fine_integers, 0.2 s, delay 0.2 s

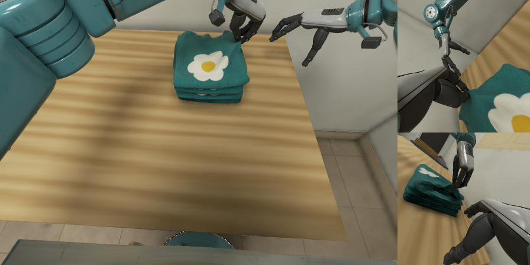R 673 -236 890, 12 28 -95, 53 80 30, 96, tips 15 -12 123, 21 106 124, 4 106 125. L 660 -80 929, 30 12 -95, -27 96 3, 0, tips 17 -48 121, 21 -57 126, 4 -45 120. Base. Camera 190 3 1221, 51 2 -86, 5 -100 0
67302,-23611,89007,8723,29434,4714,9600,1486,-1197,12260,2087,10580,12416,423,10612,12501,66001,-8007,92924,-3813,27969,1086,0,1659,-4814,12122,2113,-5744,12554,418,-4539,11986,0,0,0

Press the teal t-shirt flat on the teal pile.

67007,-24433,88758,8784,29236,5033,9600,1492,-1207,12257,2077,10532,12423,421,10630,12497,65816,-9054,91561,-3813,27976,1077,0,2063,-7668,10385,1921,-2936,11144,469,-4387,11920,-20,0,0
